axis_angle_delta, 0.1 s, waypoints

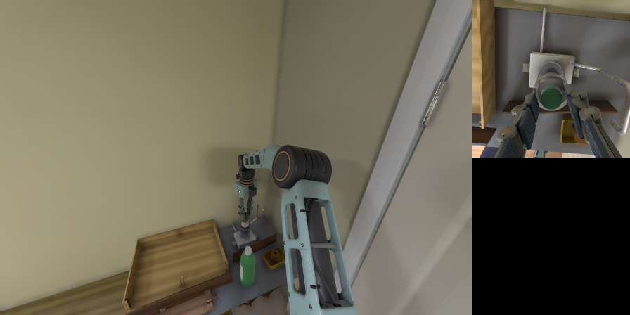R 613 -21 188, 0 0 -100, 54 -84 0, 37. Base. Camera 12 121 741, 91 -14 -38, -15 -99 0

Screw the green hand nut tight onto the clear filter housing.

position: 0.0 0.0 0.1; rotation: 0.00 0.00 1.00 38.2
base: 0.1 0.0 0.0
